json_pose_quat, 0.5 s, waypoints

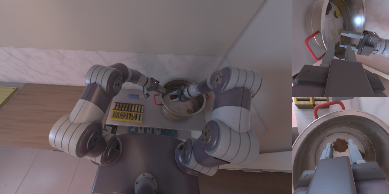R 440 -156 979, 22 52 -82, 97 1 26, 44. L 445 -65 1042, 11 -75 -65, -24 -66 72, 32. Base. Camera 13 5 1612, 55 5 -83, 9 -100 0
{"right": {"position": [0.440, -0.156, 0.979], "rotation": [0.102, -0.645, -0.704, -0.278], "gripper": 0.044}, "left": {"position": [0.445, -0.065, 1.042], "rotation": [0.406, 0.904, -0.089, 0.099], "gripper": 0.032}, "base": [0.000, 0.000, 0.000]}

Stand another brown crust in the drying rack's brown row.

{"right": {"position": [0.446, -0.130, 1.018], "rotation": [0.161, -0.694, -0.623, -0.323], "gripper": 0.042}, "left": {"position": [0.447, -0.100, 1.030], "rotation": [0.421, 0.896, -0.094, 0.102]}}
